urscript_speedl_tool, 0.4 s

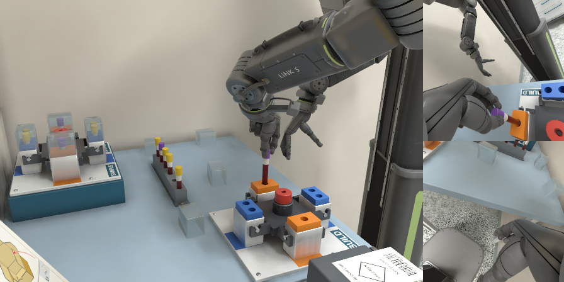R 272 449 1082, 38 90 -22, -92 39 0, 81, tips 13 -10 103, 18 89 104, 3 90 105, -11 90 102, -24 88 86. L 113 313 752, -2 100 5, -41 4 -91, 9, tips 13 -28 105, 20 -49 105, 5 -50 106, -8 -36 47, -18 -35 43. Base. Camera 1287, 0 36 93, 100 0 0

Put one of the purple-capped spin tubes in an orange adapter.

speedl(in_tool([0.000, 0.000, 0.000, 0.00, 0.00, 0.00]), a=5) # right
rq_move(0) # right
set_thumb([0.000, 0.000, 0.000]) # right
set_index([0.000, 0.000, 0.000]) # right
set_middle([0.000, 0.000, 0.000]) # right
set_ring([0.000, 0.000, 0.000]) # right
set_little([0.000, 0.000, 0.000]) # right
speedl(in_tool([0.004, 0.002, 0.077, 0.00, 0.00, 0.00]), a=5) # left
rq_move(255) # left
set_thumb([0.000, 0.000, 0.000]) # left
set_index([0.000, 0.000, 0.000]) # left
set_middle([0.000, 0.000, 0.000]) # left
set_ring([0.000, 0.000, 0.000]) # left
set_little([0.000, 0.000, 0.000]) # left
set_base([0.000, 0.000, 0.000])
